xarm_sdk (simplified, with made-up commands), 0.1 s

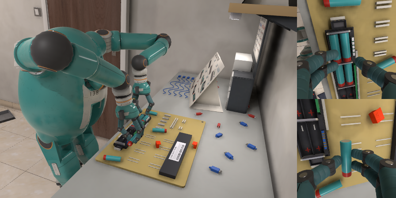R 379 -141 66, 24 5 -97, 97 -4 23, 13, tips 0 -16 145, 12 15 146, -12 14 147. L 327 94 67, 15 -3 -99, 98 -16 15, 27, tips 0 23 145, 12 -21 146, -12 -21 146. Base. Camera 680 -846 550, -31 87 -38, 93 35 6
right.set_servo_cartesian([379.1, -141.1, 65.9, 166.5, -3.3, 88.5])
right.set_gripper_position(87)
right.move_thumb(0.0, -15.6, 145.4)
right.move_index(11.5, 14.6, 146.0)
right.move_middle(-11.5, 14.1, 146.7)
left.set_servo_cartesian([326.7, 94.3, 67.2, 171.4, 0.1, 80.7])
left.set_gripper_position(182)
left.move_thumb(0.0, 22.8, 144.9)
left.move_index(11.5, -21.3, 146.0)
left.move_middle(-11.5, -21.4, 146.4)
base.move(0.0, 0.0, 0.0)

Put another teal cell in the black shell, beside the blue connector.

right.set_servo_cartesian([344.9, -115.7, 60.2, 162.0, -4.8, 89.8])
right.set_gripper_position(2)
right.move_thumb(0.0, -0.3, 138.7)
right.move_index(11.5, 3.4, 141.6)
right.move_middle(-11.5, 0.8, 141.5)
left.set_servo_cartesian([361.9, 78.0, 71.1, 175.0, 0.3, 61.2])
left.set_gripper_position(185)
left.move_thumb(0.0, 23.0, 144.9)
left.move_index(11.5, -21.7, 145.9)
left.move_middle(-11.5, -22.2, 146.4)
base.move(0.1, 0.0, 0.0)
